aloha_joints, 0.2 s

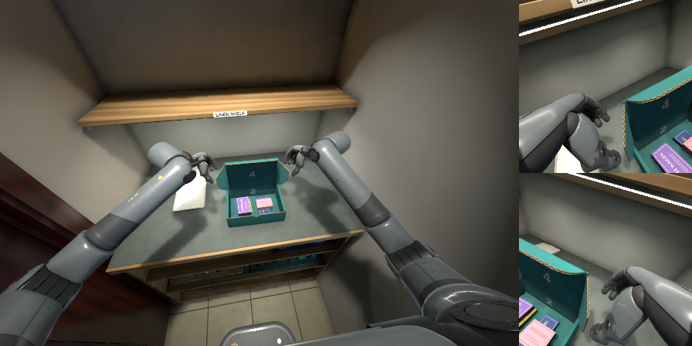R joints 23 36 -14 102 44 -70 29, 640 -211 1038, -1 34 -94, 100 8 2, 55, tips 16 11 124, 27 82 124, 6 82 125, -16 83 121. L joints 33 41 -35 103 40 -63 50, 642 112 1039, 0 -33 -94, -100 7 -2, 54, tips 17 -12 123, 27 -82 125, 6 -82 125, -16 -82 121. Torso joints 766. Base. Camera 130 -11 1525, 71 -9 -70, -13 -99 0
[0.582, 0.721, -0.616, 1.806, 0.695, -1.100, 0.878, 0.56, 0.017, -0.012, 0.123, 0.027, -0.082, 0.125, 0.006, -0.082, 0.125, -0.016, -0.082, 0.121, 0.406, 0.623, -0.245, 1.780, 0.769, -1.223, 0.509, 0.57, 0.016, 0.011, 0.124, 0.027, 0.082, 0.124, 0.006, 0.082, 0.125, -0.016, 0.083, 0.121, 0.766, 0.000, 0.000, 0.000]

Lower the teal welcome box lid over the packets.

[0.650, 0.680, -0.628, 1.713, 0.781, -1.036, 0.761, 0.57, 0.017, -0.011, 0.123, 0.027, -0.082, 0.125, 0.006, -0.082, 0.125, -0.016, -0.083, 0.121, 0.484, 0.598, -0.266, 1.694, 0.848, -1.190, 0.410, 0.56, 0.017, 0.012, 0.124, 0.027, 0.082, 0.125, 0.006, 0.081, 0.125, -0.016, 0.083, 0.121, 0.766, 0.000, 0.000, 0.000]
